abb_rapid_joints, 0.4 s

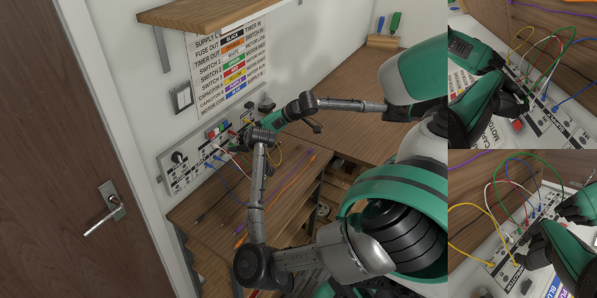R joints 47 46 -48 115 35 -61 -54, 568 -140 179, 80 -31 -52, 14 93 -35, 7, tips 15 31 124, 16 63 125, 6 43 74, -10 40 66, -21 39 60. L joints 48 25 -47 110 29 -70 -59, 564 23 196, 82 21 -53, -2 94 33, 1, tips 12 -33 126, 16 -54 126, 7 -44 65, -10 -42 58, -21 -41 53. Torso joints 283. Base. Camera 26 596 831, 56 -54 -63, -74 -66 -9
T_ROB_R: MoveAbsJ [46.7,45.5,-47.8,115.2,35.5,-61.3,-54.2], vmax, fine, tool0;
T_ROB_R: g_MoveTo 7.2;
T_ROB_R: Set_thumb [14.9,30.9,124.3];
T_ROB_R: Set_index [15.8,62.8,125.3];
T_ROB_R: Set_middle [6.1,43.3,74.3];
T_ROB_R: Set_ring [-9.7,40.1,65.9];
T_ROB_R: Set_little [-21.0,38.8,59.6];
T_ROB_L: MoveAbsJ [47.6,24.8,-47.0,109.8,29.3,-70.4,-59.1], vmax, fine, tool0;
T_ROB_L: g_MoveTo 1.5;
T_ROB_L: Set_thumb [12.3,-32.8,125.6];
T_ROB_L: Set_index [16.2,-54.0,126.1];
T_ROB_L: Set_middle [6.7,-44.5,65.3];
T_ROB_L: Set_ring [-9.6,-41.7,58.4];
T_ROB_L: Set_little [-21.4,-40.9,52.8];
Set_torso [283.0];
Set_base [0.0,0.0,0.0];

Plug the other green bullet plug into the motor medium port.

T_ROB_R: MoveAbsJ [39.7,58.4,-40.8,120.2,36.0,-56.8,-47.6], vmax, fine, tool0;
T_ROB_R: g_MoveTo 7.6;
T_ROB_R: Set_thumb [14.7,31.0,124.3];
T_ROB_R: Set_index [15.4,63.5,125.4];
T_ROB_R: Set_middle [6.0,43.4,74.4];
T_ROB_R: Set_ring [-9.8,40.0,65.8];
T_ROB_R: Set_little [-20.6,38.6,59.7];
T_ROB_L: MoveAbsJ [50.9,16.6,-50.7,98.7,25.7,-67.0,-59.0], vmax, fine, tool0;
T_ROB_L: g_MoveTo 0.0;
T_ROB_L: Set_thumb [14.3,-47.3,121.6];
T_ROB_L: Set_index [16.9,-48.0,124.2];
T_ROB_L: Set_middle [6.8,-44.5,66.3];
T_ROB_L: Set_ring [-9.7,-41.7,58.5];
T_ROB_L: Set_little [-21.4,-40.9,53.8];
Set_base [0.2,0.0,0.0];
